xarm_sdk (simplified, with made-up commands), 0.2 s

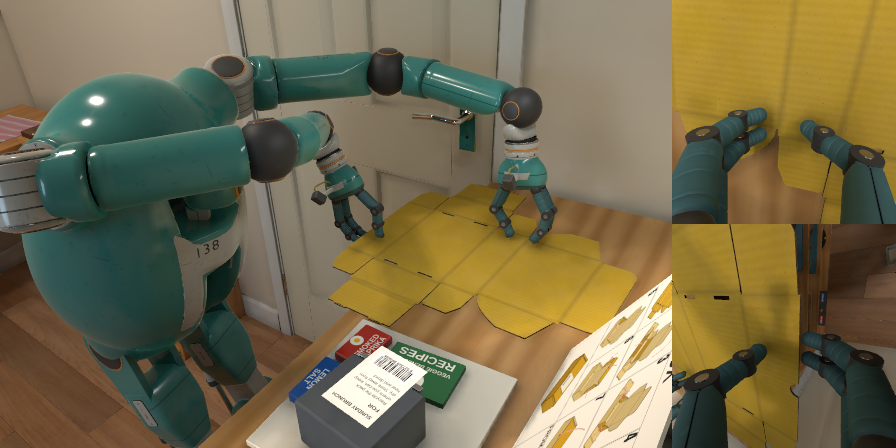R 321 232 891, 47 -10 -87, -85 21 -48, 36, tips 0 -27 145, 12 26 147, -12 26 146. L 610 305 903, 12 -19 -98, -97 18 -15, 34, tips 0 26 144, 12 -26 147, -12 -26 147. Base. Camera 736 -666 1503, -41 76 -51, 90 43 -9
right.set_servo_cartesian([321.1, 231.9, 890.9, -151.0, 0.6, -103.4])
right.set_gripper_position(240)
right.move_thumb(0.0, -26.7, 145.4)
right.move_index(11.5, 26.5, 146.7)
right.move_middle(-11.5, 25.6, 146.4)
left.set_servo_cartesian([609.7, 304.7, 903.1, -171.3, -9.3, -101.6])
left.set_gripper_position(229)
left.move_thumb(0.0, 25.5, 144.4)
left.move_index(11.5, -25.6, 146.8)
left.move_middle(-11.5, -25.6, 146.8)
base.move(0.0, 0.0, 0.0)

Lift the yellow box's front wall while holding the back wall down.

right.set_servo_cartesian([338.5, 228.8, 882.2, -147.8, 0.9, -103.3])
right.set_gripper_position(243)
right.move_thumb(0.0, -26.3, 145.2)
right.move_index(11.5, 25.7, 146.9)
right.move_middle(-11.5, 26.0, 146.5)
left.set_servo_cartesian([610.7, 305.3, 893.9, -170.7, -9.2, -101.8])
left.set_gripper_position(251)
left.move_thumb(0.0, 28.6, 145.7)
left.move_index(11.5, -26.5, 146.4)
left.move_middle(-11.5, -26.5, 146.4)
base.move(-0.1, 0.0, 0.0)
